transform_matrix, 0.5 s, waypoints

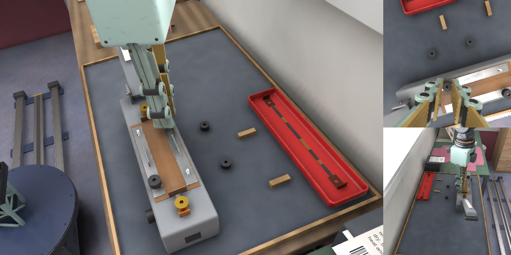R 609 -391 889, 0 0 -100, -41 -91 0, 17. Camera 562 -781 1245, 16 67 -72, 94 -34 -11
matrix: 0.910 -0.414 -0.002 0.609 -0.414 -0.910 0.001 -0.391 -0.002 0.000 -1.000 0.889; gripper: 0.017

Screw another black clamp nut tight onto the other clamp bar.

matrix: 0.333 -0.943 -0.001 0.609 -0.943 -0.333 0.002 -0.391 -0.002 0.000 -1.000 0.889; gripper: 0.000
